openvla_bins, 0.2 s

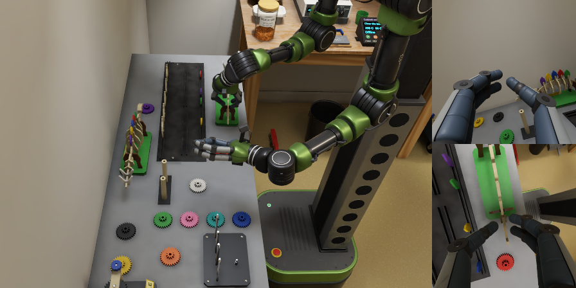R 43 -151 1487, 10 44 89, 99 3 -12, 18, tips 0 -18 145, 12 17 146, -12 17 147. L -47 3 1133, -98 -15 -11, -4 -39 92, 6, tips 0 12 146, 12 -11 147, -12 -11 146. Base. Camera 1945, 5 -69 -72

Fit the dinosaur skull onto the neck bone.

119 118 130 120 167 170 64 128 126 128 128 130 128 128 130 128 117 130 130 82 132 136 82 128 137 128 128 119 128 128 119 128 128 128 128
